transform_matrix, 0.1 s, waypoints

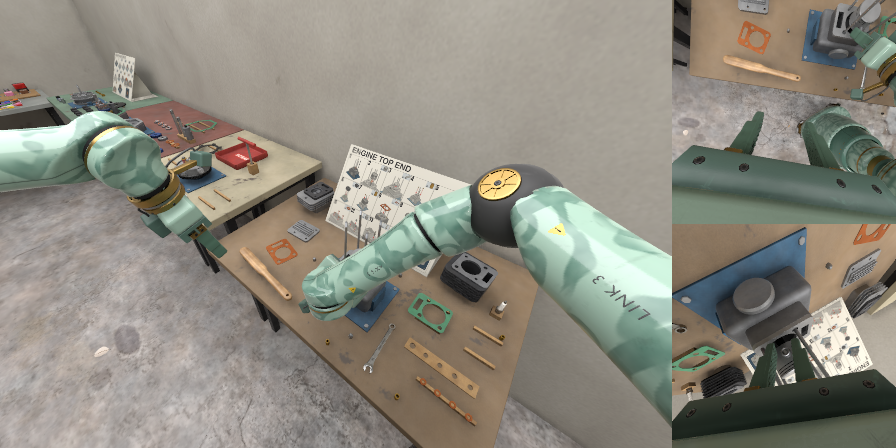R 541 -37 135, 71 -24 -66, 58 74 35, 21. L 486 239 301, 19 -18 -96, -70 -72 0, 55. Base. Head 0 41. Camera 150 0 642, 75 0 -66, 0 -100 0
right matrix: -0.407 0.577 0.708 0.541 0.628 0.740 -0.242 -0.037 -0.663 0.346 -0.664 0.135; gripper: 0.021
left matrix: 0.691 -0.697 0.190 0.486 -0.673 -0.717 -0.183 0.239 0.263 -0.001 -0.965 0.301; gripper: 0.055
base: 0.000 0.000 0.000
head: 0.001 0.722

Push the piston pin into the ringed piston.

right matrix: -0.404 0.579 0.708 0.533 0.628 0.738 -0.246 -0.029 -0.665 0.345 -0.662 0.135
left matrix: 0.701 -0.690 0.182 0.485 -0.664 -0.724 -0.186 0.238 0.260 0.010 -0.966 0.301; gripper: 0.056
head: -0.004 0.722
